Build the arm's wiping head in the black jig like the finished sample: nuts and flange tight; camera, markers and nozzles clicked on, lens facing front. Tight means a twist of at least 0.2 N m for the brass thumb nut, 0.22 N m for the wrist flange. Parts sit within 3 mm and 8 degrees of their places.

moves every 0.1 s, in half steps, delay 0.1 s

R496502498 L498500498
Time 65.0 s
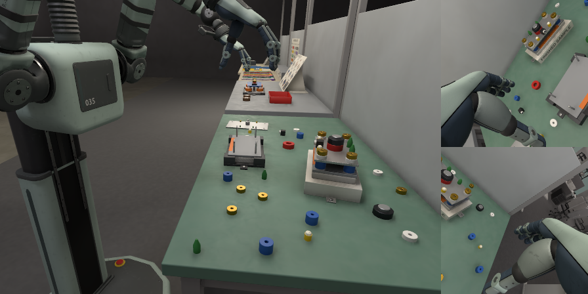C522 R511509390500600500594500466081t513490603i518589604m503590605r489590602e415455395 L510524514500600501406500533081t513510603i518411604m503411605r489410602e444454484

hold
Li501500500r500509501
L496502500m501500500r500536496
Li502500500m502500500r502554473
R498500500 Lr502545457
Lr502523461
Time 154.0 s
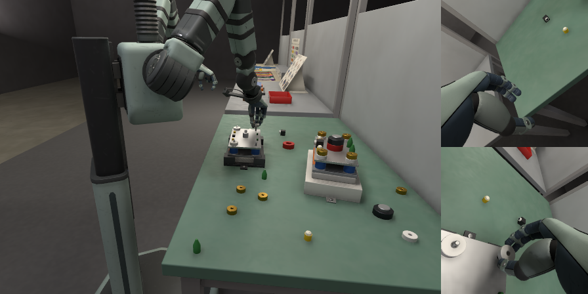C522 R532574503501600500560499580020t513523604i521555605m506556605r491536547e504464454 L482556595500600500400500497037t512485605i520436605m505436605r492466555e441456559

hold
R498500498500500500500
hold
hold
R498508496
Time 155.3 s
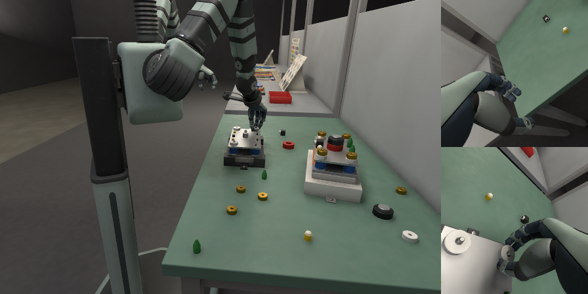C522 R532577503501600500560500580024t512521604i521557605m506559605r491536547e506466456 L482556595500600500400500497037t512485605i520436605m505436605r492466555e441456559

Rr500498505
Ri499504500m500503500r500498505
Rr500499505
R500488496t500498500i499502500m500501500r500500504
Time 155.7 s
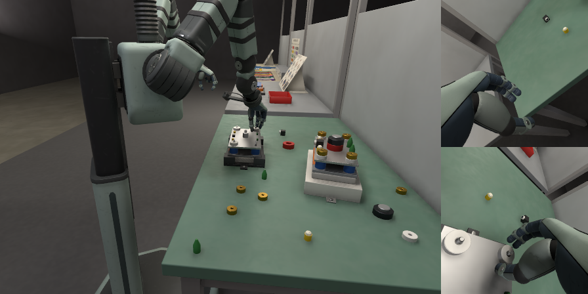C522 R532577503500600500560500580036t512516604i520564605m506564605r492534551e506466456 L482556595500600500400500497037t512485605i520436605m505436605r492466555e441456559

R503454490500502500500r500500503
R512428473500504500500r500500502
R526428442500506500500
R538444417500508500500
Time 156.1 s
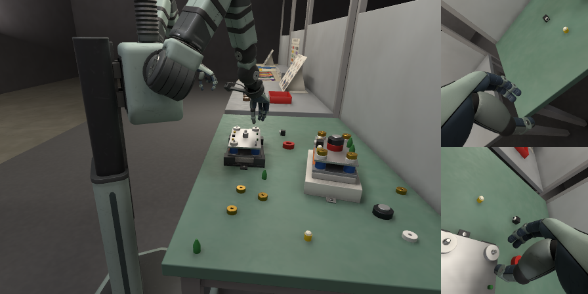C522 R534567500501600500562500579039t512514604i520565605m506565605r492534555e502460450 L482556595500600500400500497037t512485605i520436605m505436605r492466555e441456559

R547462404500508500500
R551474402500506500500
R551482400500506500500
R551486398500508500500
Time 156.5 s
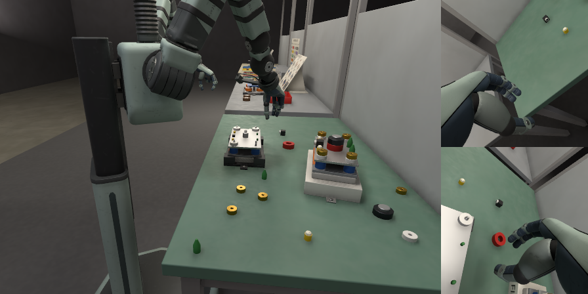C522 R544559480501600500566499576039t512514604i520565605m506565605r492534555e501455430 L482556595500600500400500497037t512485605i520436605m505436605r492466555e441456559

R551488396500508500500
R551488398500508500500
R551490398500508500500
R551490398498508500500
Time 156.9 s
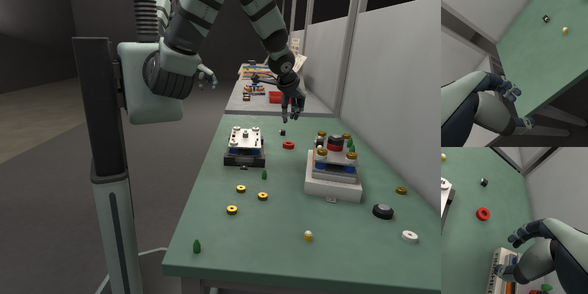C522 R554556459500600501570499572039t512514604i520565605m506565605r492534555e500457412 L482556595500600500400500497037t512485605i520436605m505436605r492466555e441456559

R551490398498508500500
R551488398500508498500
R551488398500508498500e496510472 L498502500
R551488398500508500500e503506492
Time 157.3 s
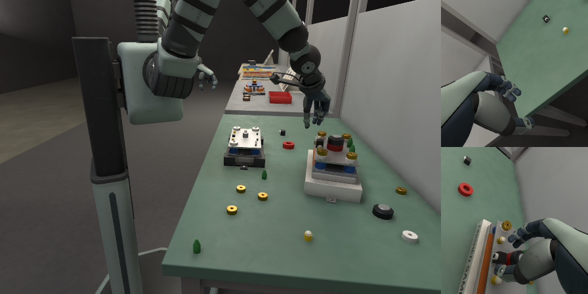C522 R565554438501600501574499568039t512514604i520565605m506565605r492534555e498460399 L482556595500600500400500497037t512485605i520436605m505436605r492466555e441456559

R549490400498508500500e513504507
R549490400500508500500e523506514
R551488400500506500500e533510516
R551488400500508500500e539520509
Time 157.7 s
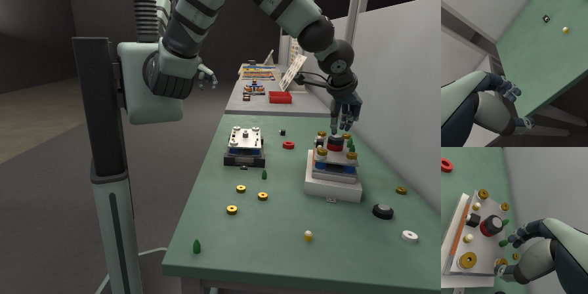C522 R575551417500600501577500564039t512514604i520565605m506565605r492534555e500461399 L482556595500600500400500497037t512485605i520436605m505436605r492466555e441456559

R551490400500508498500e540530495
R549492398500508498500
R549496398500506500500
R549508400500508500500
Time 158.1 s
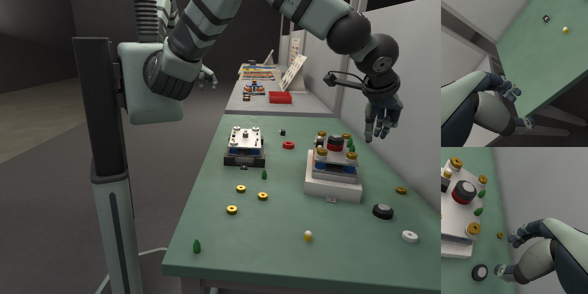C522 R586549396501600500580499559039t512514604i520565605m506565605r492534555e508467397 L482556595500600500400500497037t512485605i520436605m505436605r492466555e441456559

R547526404500508500500
R544546415498508500500
R537570429498508498500
R526590448500508498500
